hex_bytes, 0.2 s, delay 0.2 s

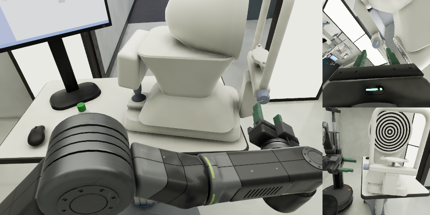R 264 411 463, 20 0 98, -85 -49 18, 58. Camera 627, -4 63 78, 100 6 0

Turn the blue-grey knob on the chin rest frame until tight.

80C80692580780669FD6C
